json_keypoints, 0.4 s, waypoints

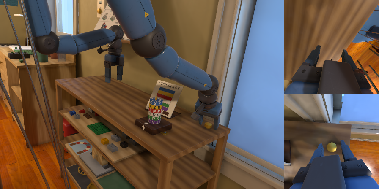R 675 -231 22, 48 13 -87, 26 -97 0, 58. L 470 215 132, 0 0 -100, -97 -25 0, 72. Base. Camera -98 -678 399, 62 72 -31, 77 -63 8
{"right": {"points": [617.4, -246.1, 126.0, 665.2, -192.9, 22.0, 685.5, -268.2, 22.0]}, "left": {"points": [469.8, 215.2, 251.7, 425.0, 203.5, 131.8, 514.3, 226.5, 131.6]}, "base": [0.0, 0.0, 0.000]}

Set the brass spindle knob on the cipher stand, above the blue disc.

{"right": {"points": [617.6, -246.0, 123.6, 671.6, -216.1, 19.6, 679.4, -245.0, 19.7]}, "left": {"points": [469.7, 215.0, 251.7, 424.8, 203.6, 131.8, 514.2, 226.4, 131.7]}, "base": [0.1, -0.1, 0.000]}
